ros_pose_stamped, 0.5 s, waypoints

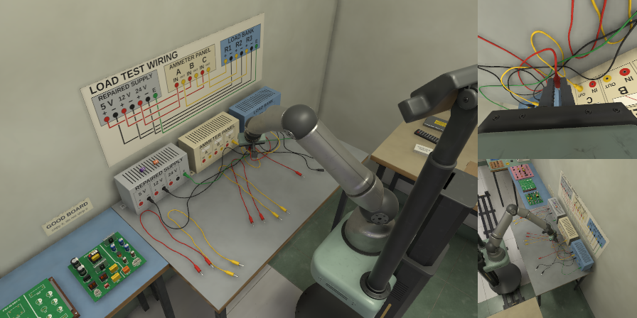R 641 -74 893, 39 -31 -87, 61 79 -1, 10. Base. Camera -112 799 1868, 51 -54 -67, -73 -68 -1
pose: {position: {x: 0.6412, y: -0.0738, z: 0.8932}, orientation: {x: 0.310, y: 0.915, z: -0.089, w: 0.243}}
gripper: {position: 0.0103}
base: {forward: 0.0000, left: 0.0000, turn_left: 0.000}

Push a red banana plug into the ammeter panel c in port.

pose: {position: {x: 0.7092, y: -0.0531, z: 0.8655}, orientation: {x: 0.012, y: 0.966, z: -0.004, w: 0.257}}
gripper: {position: 0.0002}
base: {forward: 0.0000, left: 0.0001, turn_left: 0.000}
